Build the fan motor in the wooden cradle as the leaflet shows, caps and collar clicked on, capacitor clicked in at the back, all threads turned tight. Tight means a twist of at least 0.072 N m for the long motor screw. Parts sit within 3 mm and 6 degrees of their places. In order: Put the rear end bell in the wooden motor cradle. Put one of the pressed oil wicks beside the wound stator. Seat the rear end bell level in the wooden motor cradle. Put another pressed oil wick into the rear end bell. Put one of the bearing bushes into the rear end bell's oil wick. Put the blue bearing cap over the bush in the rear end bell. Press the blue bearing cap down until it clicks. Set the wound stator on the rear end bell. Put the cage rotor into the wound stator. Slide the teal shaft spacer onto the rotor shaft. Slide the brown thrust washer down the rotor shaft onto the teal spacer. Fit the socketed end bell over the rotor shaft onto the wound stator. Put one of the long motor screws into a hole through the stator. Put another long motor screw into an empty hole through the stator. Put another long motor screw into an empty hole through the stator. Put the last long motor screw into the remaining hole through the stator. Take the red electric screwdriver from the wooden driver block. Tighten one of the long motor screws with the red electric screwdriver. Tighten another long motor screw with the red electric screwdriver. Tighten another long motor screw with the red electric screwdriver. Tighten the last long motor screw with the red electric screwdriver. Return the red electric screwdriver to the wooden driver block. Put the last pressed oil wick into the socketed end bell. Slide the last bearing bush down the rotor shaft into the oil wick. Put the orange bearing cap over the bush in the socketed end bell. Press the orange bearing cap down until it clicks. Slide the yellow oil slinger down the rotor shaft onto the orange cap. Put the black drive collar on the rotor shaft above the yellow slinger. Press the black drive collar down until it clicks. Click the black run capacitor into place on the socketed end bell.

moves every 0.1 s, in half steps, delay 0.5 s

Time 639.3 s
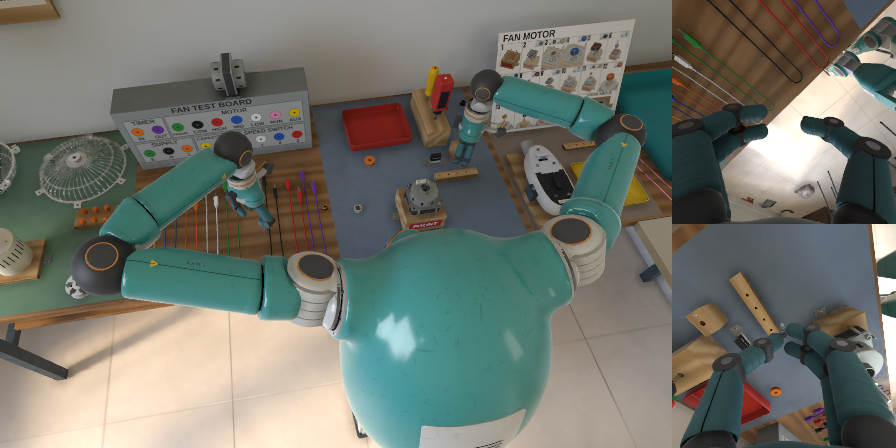C559 R581732442498600492475492404001t500491645i512510647m488507646e648677409 L449717384500600500577500436032t500525630i512476631m488476631e410652321

R434442435498470501500
R436480434500470500500e437482520
R437522436500470500500e439502519
R452566452498470501500
R470596471498472501500
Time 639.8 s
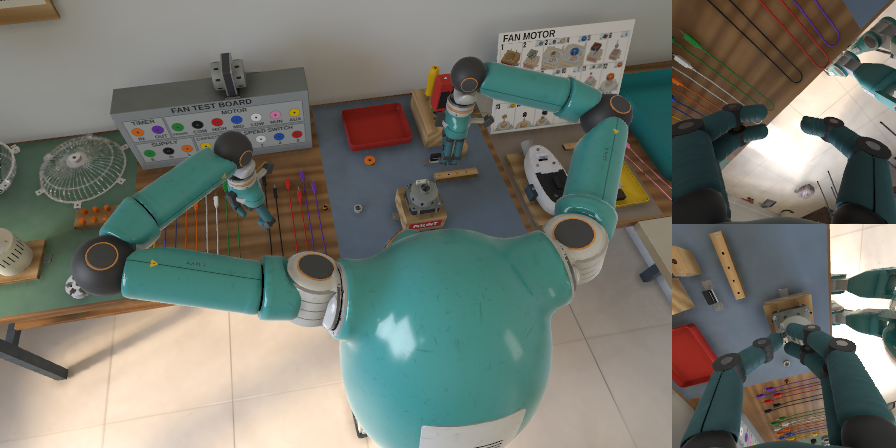C559 R566713427500600492499492400001t500491645i512510647m488507646e637667414 L449717384500600500577500436032t500525630i512476631m488476631e410652321

R487610487498476501500
R494602494500482500500
R496572498500490500500
R499538498
R501514502
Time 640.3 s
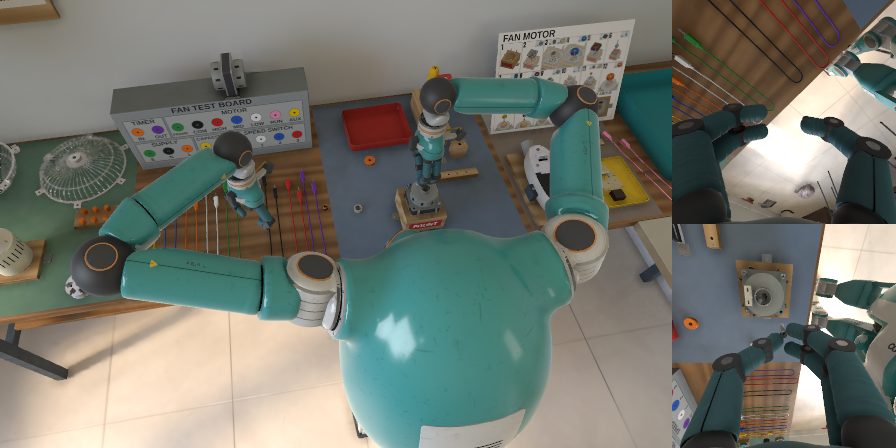C559 R549715410503600492530491405001t500491645i512510647m488507646e622666420 L449717384500600500577500436032t500525630i512476631m488476631e410652321

hold
R500500500
hold
hold
hold
